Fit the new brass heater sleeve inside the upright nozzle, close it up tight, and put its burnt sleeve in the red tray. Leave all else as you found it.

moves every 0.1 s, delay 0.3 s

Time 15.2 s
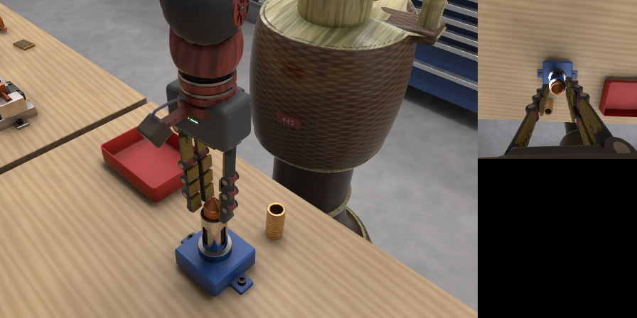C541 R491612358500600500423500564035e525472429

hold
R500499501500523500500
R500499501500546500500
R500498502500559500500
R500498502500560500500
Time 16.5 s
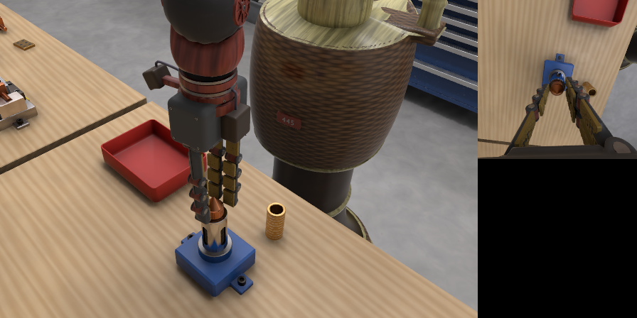C541 R492612358500600500571500571035e525471429

R500499502500560500500
R500499501500560500500
R500498501500560499500
R500498501500560499500
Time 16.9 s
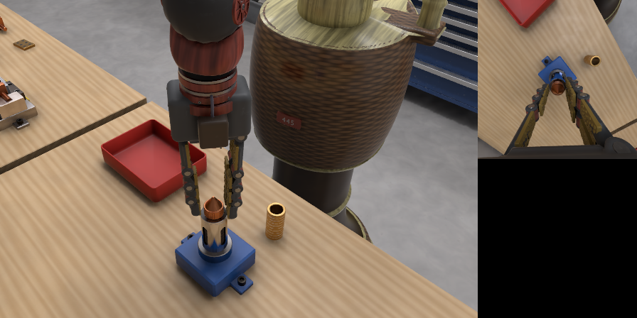C541 R492612358500600500600500505035e525471429

R499498502500559500500
R499499502500559500500
R500498502500560500500
R500498501500560500500
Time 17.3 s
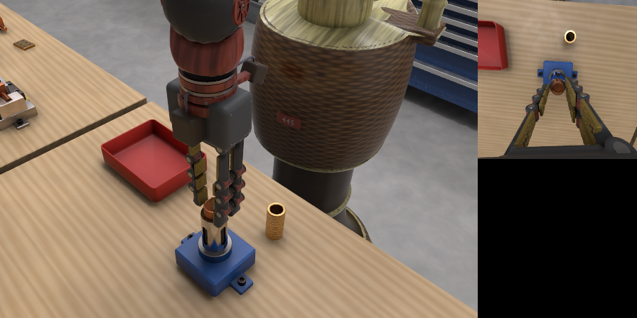C541 R492612358500600500571500429035e525471429

R500498501500560500500
R500499501499560499500
R500499502499560499500
R500498502500560500500
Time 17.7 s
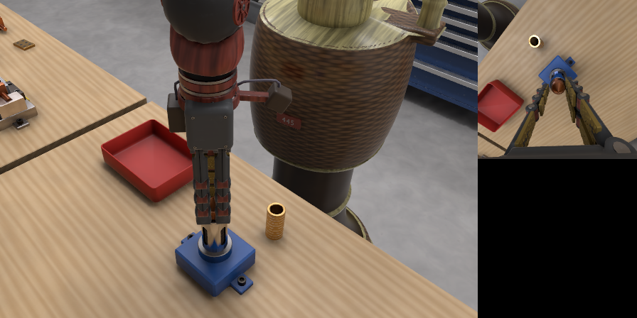C541 R491612358500600500485500401035e525472429

R500498502501560500500
R500498501500556500481
R500499501500536500500
R500498502500515500500
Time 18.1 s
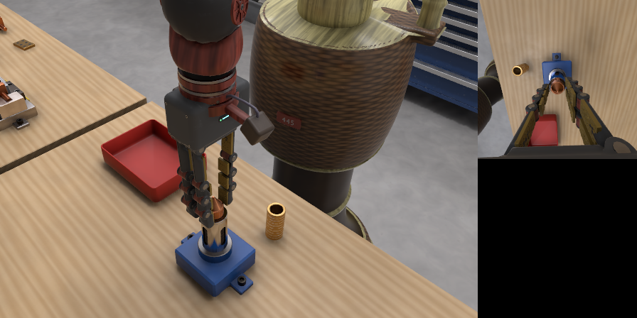C541 R491612358500600500423500437035e525471429

hold
hold
R499498501
hold
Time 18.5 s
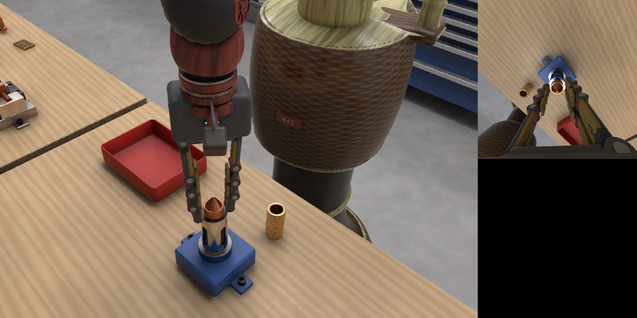C541 R492612358500600500401500485029e525472429

hold
hold
Re498499495
hold
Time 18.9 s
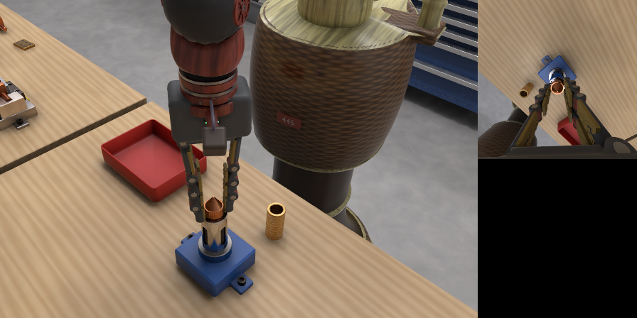C541 R492612358500600500401500485026e525472429

hold
hold
R499498501499477500500
R499498501499453500500
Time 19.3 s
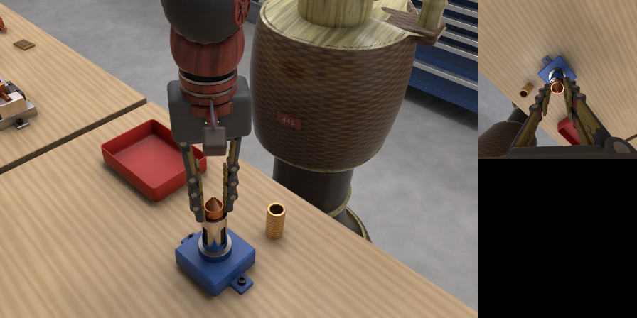C541 R492612358500600500401500485026e525471429

R499498501499441500500
R500498501500440501500
R500498502499440501500
R500498502499440500500
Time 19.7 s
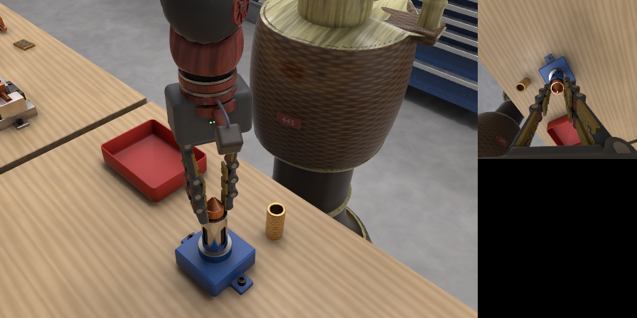C541 R492612358500600500410500456026e525471429

R500498502499440500500
R500498502500440500500
R500498502500440500500
R500498503500440500500
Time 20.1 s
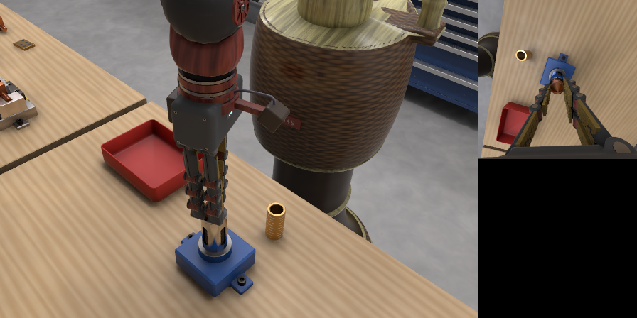C541 R491612358500600500482500402026e525471429

R500498503500440500500
R500498503500440500500
R500498503500440500500
R500498504500440501500
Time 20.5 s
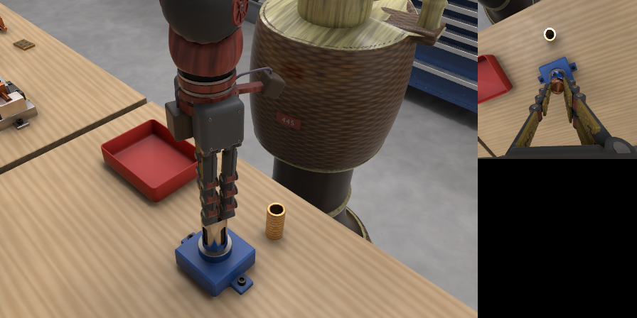C541 R491612358500600500552500415026e525471429

R500498504500440501500
R500498504500440501500
R499498504501440501500
R499498504501440501500
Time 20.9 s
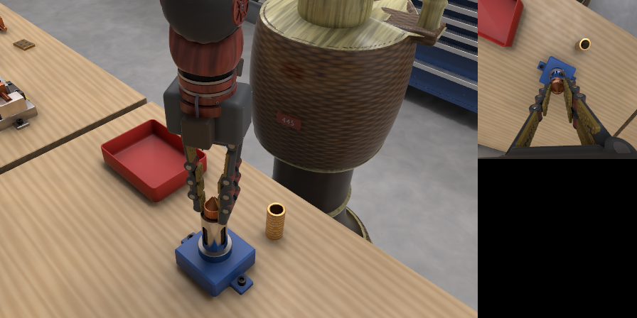C541 R492612357500600499600500492026e525471430

R499498504500440501500
R499498504500440501500
R499498504500440501500
R498498503500440501500
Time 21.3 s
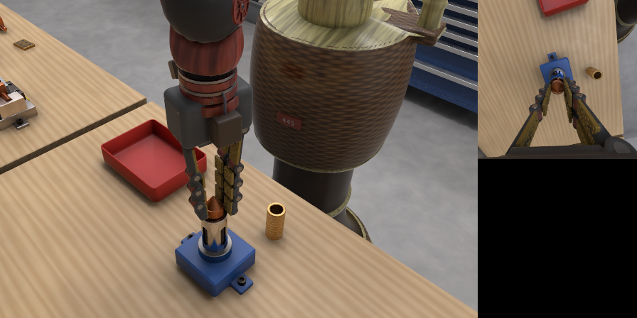C541 R492612357501600500573500569026e525471430

R498498503500440501500
R498498503500440501500
R498498503499440501500
R498498503499444501510
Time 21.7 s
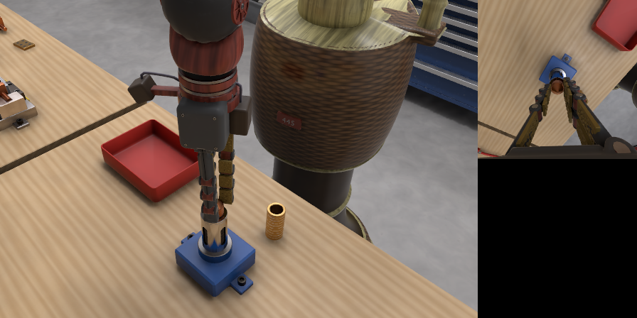C541 R492612358501600500498500600026e525472429

R498498503499463501509
Re497500492
R498498502500497501500
hold
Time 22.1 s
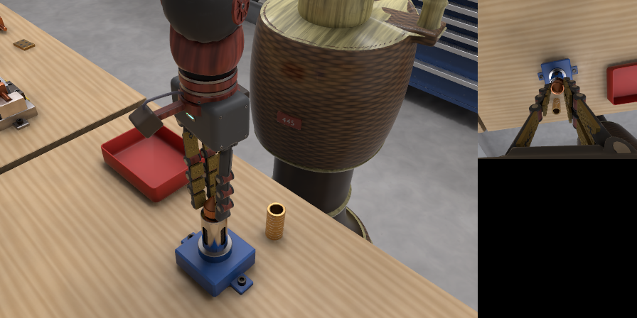C541 R492612358501600500433500574026e525471429

hold
hold
R501499501
hold
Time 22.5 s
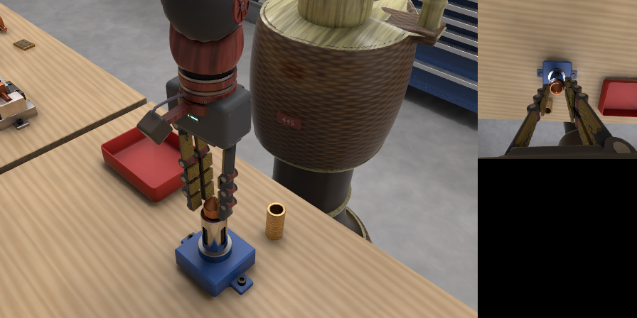C541 R491612358500600500423500564035e525471429

hold
hold
R500498502500523499500
R500498502500547499500
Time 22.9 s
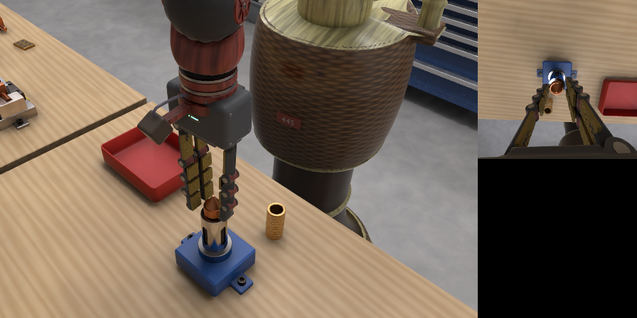C541 R492612358500600500423500564035e525471429

R500498502500559500500
R500498501500560500500
R500498501500560500500
R499499501500560500500
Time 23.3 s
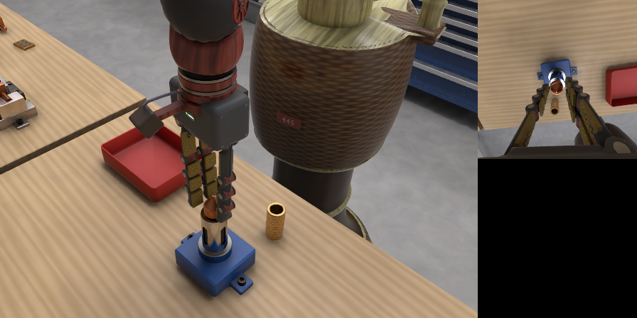C541 R492612358500600500446500584035e525471429

R499499501500560500500
R500498501500560500500
R500498502500560500500
R500498502500560500500
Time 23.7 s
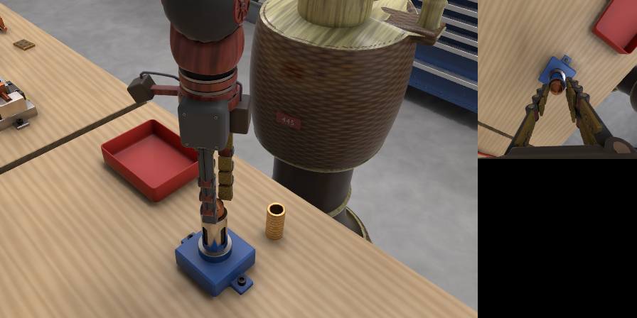C541 R492612358500600500526500597035e525471429

R500498502500560499500
R499498501499560499500
R499498501500560500500
R500498501500559500500
